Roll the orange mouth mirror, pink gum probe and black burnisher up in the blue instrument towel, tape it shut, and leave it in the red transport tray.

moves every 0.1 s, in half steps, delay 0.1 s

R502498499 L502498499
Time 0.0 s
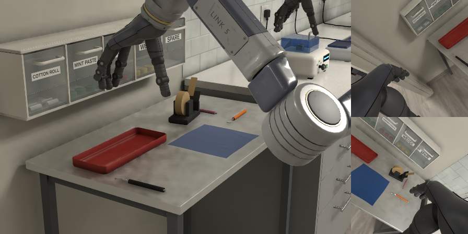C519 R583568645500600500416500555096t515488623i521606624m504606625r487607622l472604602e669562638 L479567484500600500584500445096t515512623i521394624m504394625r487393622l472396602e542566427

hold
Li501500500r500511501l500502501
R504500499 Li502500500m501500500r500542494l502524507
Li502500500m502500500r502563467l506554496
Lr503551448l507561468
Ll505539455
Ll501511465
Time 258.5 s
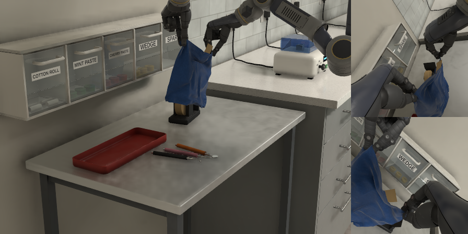C519 R524589675474596508410473534000t514540625i524548625m507549626r490543556l478541551e613581618 L501575645505600501521500402000t516459626i525450626m509450627r490457556l478458551e521505545

R503466500e501462502 L504464502e498464501
R503476500e505468503 L504474502e498470504
R503486500e503480503 L504486502
L503494500
hold
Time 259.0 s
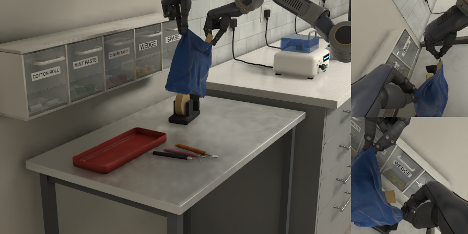C519 R524581675474596508410473534000t514540625i524548625m507549626r490543556l478541551e614572618 L501567645505600501521500402000t516459626i525450626m509450627r490457556l478458551e520497546

hold
hold
hold
hold
R504498502
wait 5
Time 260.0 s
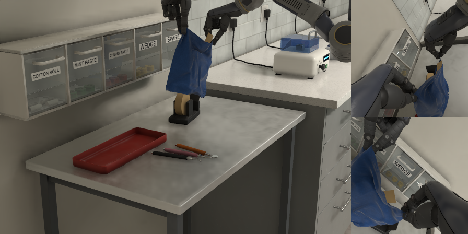C519 R524581675474596508410473534000t514540625i524548625m507549626r490543556l478541551e614572618 L501567645505600501521500402000t516459626i525450626m509450627r490457556l478458551e520497546

hold
R510512494503498510500 L510520494
R515524487508494519500 L517542486
R518528487509492523500 L519550482500500503500
R518528487508492525500 L517548483
R518526487507490523500e586528543 L518548484e499516496
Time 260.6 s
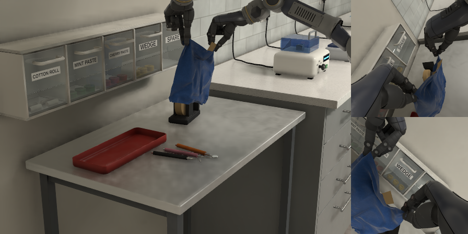C519 R526586673460591512413459528000t514540625i524548625m507549626r490543556l478541551e628579623 L503576642505600501521500402000t516459626i525450626m509450627r490457556l478458551e520500544

R517524489507490520500e569514528 L517546486e499514496
R515516493505482509500e547518555 L515534487e499510496
R512504495502474496500e522522591 L515518490501502502500e500504494
R512498498500470487500e507520607 L515512493
R512500498500468487500 L516512494501502502500
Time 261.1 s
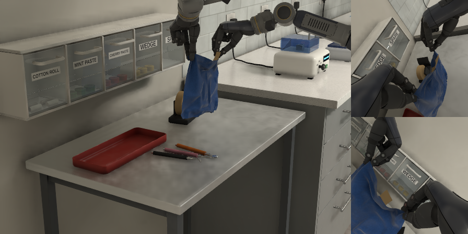C519 R529590670451587508414450511000t514540625i524548625m507549626r490543556l478541551e645586639 L507586639504600502520501402000t516459626i525450626m509450627r490457556l478458551e520502542

R513500497500468487500 L516512494501502502500
R513500494498470488500 L516510494503502503500
R513498494498470488500 L515510493
R514498491500470487500 L518508490501502502500
R529496481503478485500 L534506479500504503500
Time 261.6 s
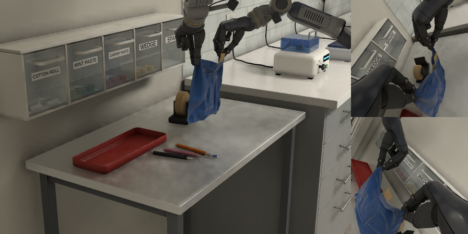C519 R532590669461592494409461485000t514540625i524548625m507549626r490543556l478541551e645586669 L511589637502600503519503402000t516459626i525450626m509450627r490457556l478458551e521503541

R548496470503486482500 L552502469501506504500e509464489
R557496462504488481500 L561498461503506503500e511468482
R559496461506490479500 L563498460501504502500e513498463
R557498459506490479500 L561500461501504502500e514518454
R554500462506490479500 L558502464501504502500e515524453
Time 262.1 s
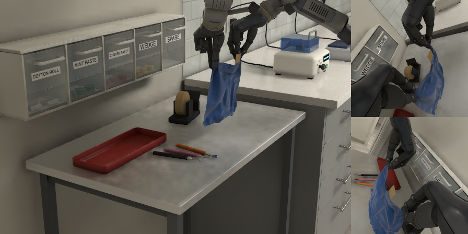C519 R545590660479598494407478472000t515540625i524548625m507549626r490543556l478541551e646585674 L524590628500600505514505401000t516459626i525450626m509450627r490457556l478458551e523497535

R552500466504494486500e513500484 L554500468501504502500
R552500469502498493500e530504467 L551500470500506500500
R549498469e539496493 L552500469
R551500470500500497500e543486535 L552502469498504501500
R552502469500498497500e543478550 L552500472500506500500
